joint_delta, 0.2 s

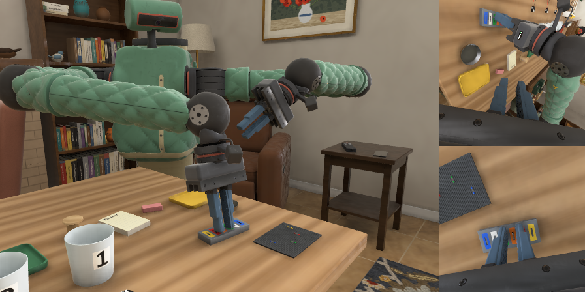R joints 91 -1 -96 71 -95 73 -148, 845 302 27, 18 15 -97, 66 -76 0, 15. L joints 100 82 -96 121 116 -41 -118, 688 351 183, 44 -69 -57, 33 -47 82, 15. Torso joints 505. Camera 1423 307 297, -98 -2 -20, -2 100 0

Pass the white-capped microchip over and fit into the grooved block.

R504500503501503504500500
